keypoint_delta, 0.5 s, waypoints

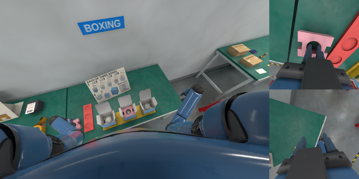R 455 733 346, 15 97 20, 73 3 -69, 60. L -607 934 137, 0 100 0, 87 0 49, 18. Base. Camera 990, 0 87 50, 100 0 0

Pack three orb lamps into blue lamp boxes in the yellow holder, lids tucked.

R500500500 L499510500512500507489501494 B500500500
